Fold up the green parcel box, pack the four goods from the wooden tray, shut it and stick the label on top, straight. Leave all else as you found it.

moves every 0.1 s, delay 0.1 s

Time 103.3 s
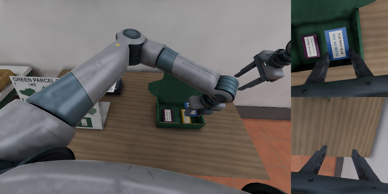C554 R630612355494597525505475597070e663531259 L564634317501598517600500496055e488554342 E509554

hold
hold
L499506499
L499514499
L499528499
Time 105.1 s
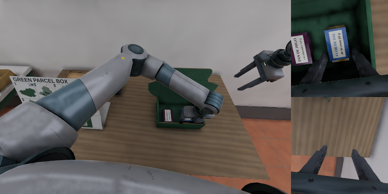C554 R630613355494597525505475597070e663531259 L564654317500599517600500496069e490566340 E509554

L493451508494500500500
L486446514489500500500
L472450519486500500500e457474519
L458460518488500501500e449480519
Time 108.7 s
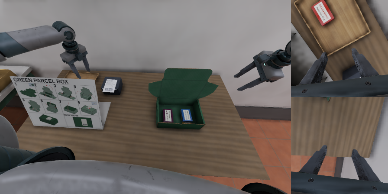C554 R630613355494597525505475597070e663532259 L394627387487599503541502591069e360550311 E509554

L433511510502481502500
L434513510502482502500e495503494
L441524508502484502500
L452534507502487502500
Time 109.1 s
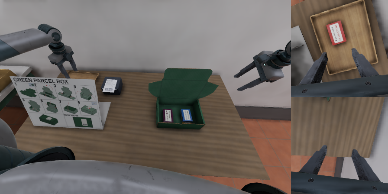C554 R630613355494597525505475597070e663532259 L374631390485599502522501598069e358551309 E509554

L470538504
L485533502501496501500
L495521501
hold
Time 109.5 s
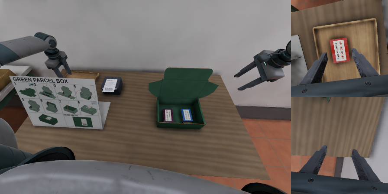C554 R630612355494597525505475597070e663532259 L361643392483599501510501600069e359556310 E509554

hold
L501500499
hold
hold
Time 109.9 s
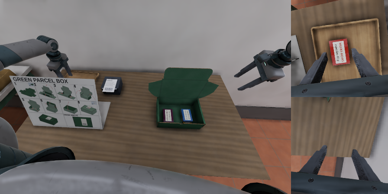C554 R630612355494597525505475597070e663532259 L360644392483599501510500600069e359556310 E509554

hold
L501500499
hold
hold
L501499499
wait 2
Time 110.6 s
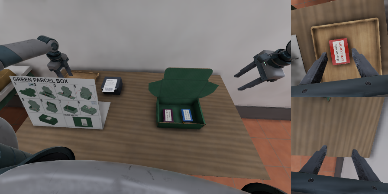C554 R630612355494597525505475597070e663532259 L361644392483599501510500600069e359556310 E509554

hold
L500506499
L500513499
L500523499
L500529499
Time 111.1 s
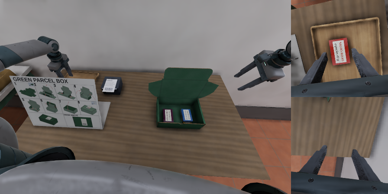C554 R630612355494597525505475597070e663532259 L361647392483599501510500600069e360558311 E509554

L500528499
L500522499
L500513499
L500506499501500500500
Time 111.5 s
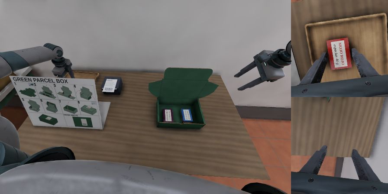C554 R630612355494597525505475597070e663532259 L361656392483599501510501600069e361561312 E509554

hold
hold
hold
L500499499500500500486
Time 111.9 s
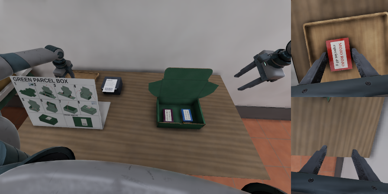C554 R630612355494597525505475597070e663532259 L361657392483599502510500600069e361561312 E509554

hold
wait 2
L500498499
L500489499500500500495e499493500
L500477499e497487498
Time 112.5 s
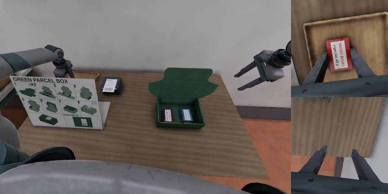C554 R630612355494597525505475597070e663532259 L361657392483599502510500600059e361561311 E509554

L501458499
L504444499500501500500
L517440497500505500500
L531447494500509500500
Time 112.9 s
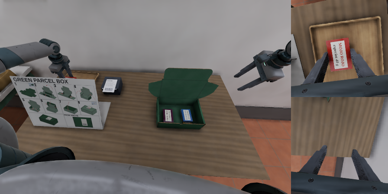C554 R630613354494597525505475597070e663532259 L361645392483599502510500599059e359556310 E509554

L548461492500513500500
L559475490499516500500e502489504
L566485489499518500500e505492509
L568488489499519500500e510492512
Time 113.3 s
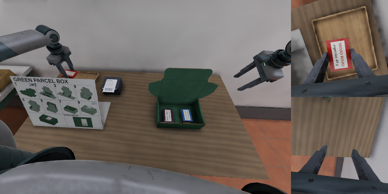C554 R630613355494597525505475597070e663532259 L375630390483598505523499597059e357551308 E509554

L569489488499519500500e511494514
L569489488499519499500e513495516
L569489488500519499500e516495519
L569489488500519499500e519496522
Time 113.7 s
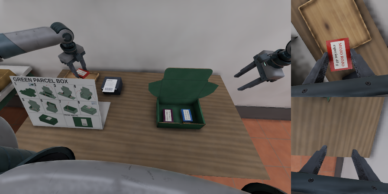C554 R630613355494597525505475597070e663532259 L402625386484598509547500588059e362548314 E509554

L569489487500519500500e521495523
L568491485499520500500e523496524
L567493481499520499500e525495524
L566493476499520499500
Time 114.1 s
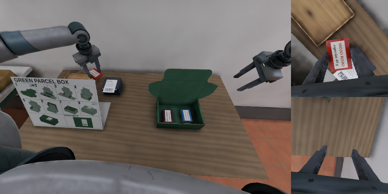C554 R630613354494597525505475597070e663532259 L426623382487598512567500574059e370547322 E509554

L563495471500520499500
L561497466500520500500
L558500461500519500500
L556501458499519500500e528497521
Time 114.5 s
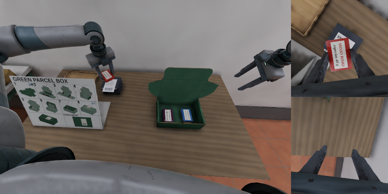C554 R630612355494597525505475597070e663532259 L448620372490598515583500556059e378545329 E509554

L554502455499519499500
L553503454499519499500
L553503453500519499500
L553503454500519500500
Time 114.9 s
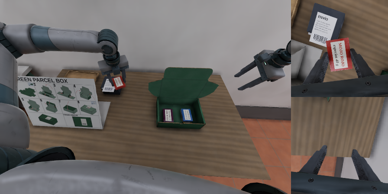C554 R630612355494597525505475597070e663532259 L467620357494598517593500536059e389545337 E509554

L553503453499519500500
L553503454499519500500e555501524
L555505456499518499500e559501523
Re500498501 L556506459500516499500
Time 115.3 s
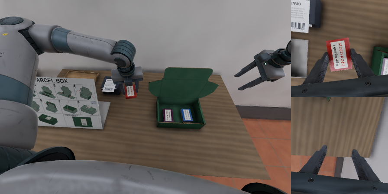C554 R630612355494597525505475597070e663532259 L483621343497598517599501517059e403546344 E509554

L559509464500513499500
L562513470500511500500
L565514479e574510511
L565516485500504499500
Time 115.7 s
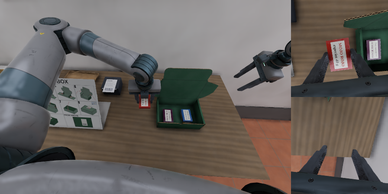C554 R630613354494597525505475597070e663532259 L504625330500598518600500499059e427549351 E509554

L565518489
L563518492500501499500
L553516494
L540512496
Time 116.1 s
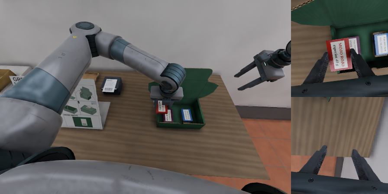C554 R630612355494597525505475597070e663532259 L527631326500598517600501496059e452553352 E509554

L522507498
hold
hold
L499500499
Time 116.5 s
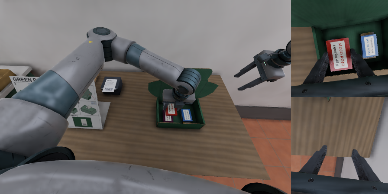C554 R630612355494597525505475597070e663532259 L537634325500598518600501496059e462556350 E509554

hold
hold
hold
L498500500
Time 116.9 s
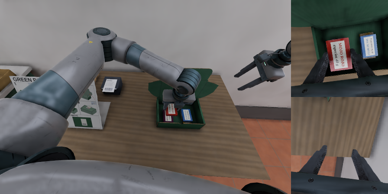C554 R630612355494597525505475597070e663532259 L537634325501598518600500496059e462556350 E509554

L497500500
hold
hold
hold
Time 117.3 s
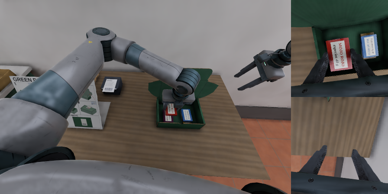C554 R630612354494597525505475597070e663532259 L537634326501598518600500496059e461556350 E509554

L499510499
L499522499
L498538499e500522498
L499546499
L498542499
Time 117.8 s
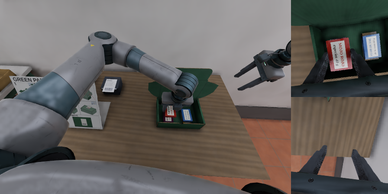C554 R630613355494597525505475597070e663532259 L537643326500598517600501496059e462563350 E509554

L499531499
L499516499
L499507499500500499514
hold
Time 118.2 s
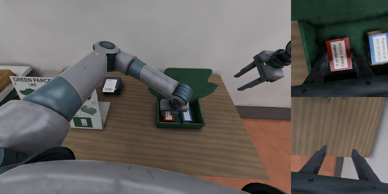C554 R630613354494597525505475597070e663532259 L537653325500598517600500496059e462568349 E509554

hold
hold
L499497500
L498482499500502500500
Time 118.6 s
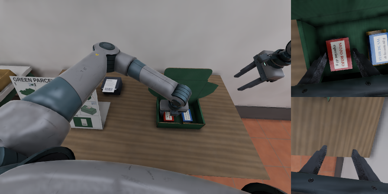C554 R630613354494597525505475597070e663532259 L537653325501598517600500496073e461569349 E509554

L497467499501504501500
L494458498501510502500
L490460498502516503500
L487466498502521504500e493466504
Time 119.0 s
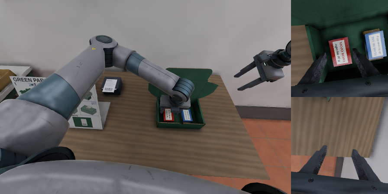C554 R630613355494597525505475597070e663532259 L535641325501598519599502486073e460560350 E509554

L485472498502523504500e491469503
L484477500502523504500e488471503
L482479501502523504500e485475502
L479482502502523504500
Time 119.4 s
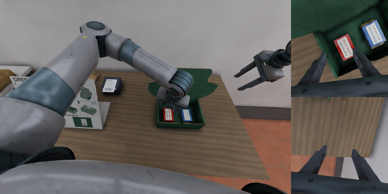C554 R630613355494597525505475597070e663532259 L531633325502598520592506462073e457552351 E509554

L477484504502522505500
L475487505502522505500
L475488506502522504500
L474488506502523504500
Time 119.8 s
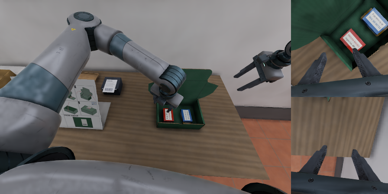C554 R630614354494597525505475597070e663532259 L523628327503597522578512439073e451545352 E509554

L474488506502523504500
L474488506503523504500
L474489507503523504497
L474489506502523504500
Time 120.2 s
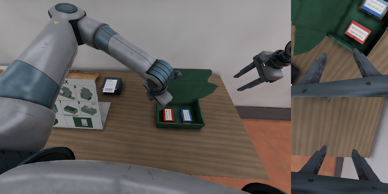C554 R630613355494597525505475597070e663532259 L514623329505597524554518418070e437539351 E509554

L474488507502523504500
L474488507502522504500
R498499499 L474488507503522504500
R492499500 L475489510502522505500
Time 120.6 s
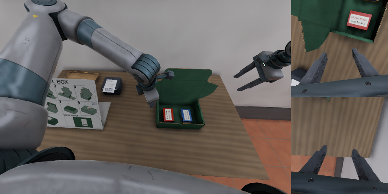C554 R630613354494597525505475597070e663532259 L505619332508596525529522407070e425534349 E509554

R484500500 L476488515502522505500
R470500502 L480488528502521505500
R459500503 L485489541502519504500e468488488
R451499504501501499500 L494491554502512503500
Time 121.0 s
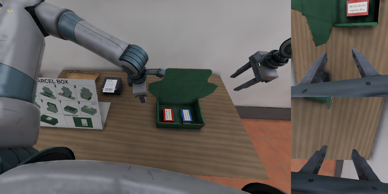C554 R622613355494597525505475597070e662531263 L498615341508596525503525403070e413529346 E509554

R450500503e486489527 L502494559501506502500
R459499502 L506496552501502502500
R470500501 L506498539
R484500500 L504499522
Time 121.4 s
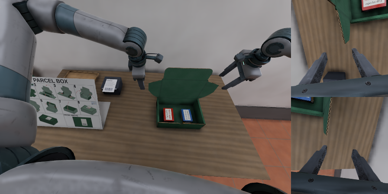C554 R608612356496596526506474596070e658528270 L499613357508597525497525403070e411528344 E509554

hold
hold
R499499499
hold
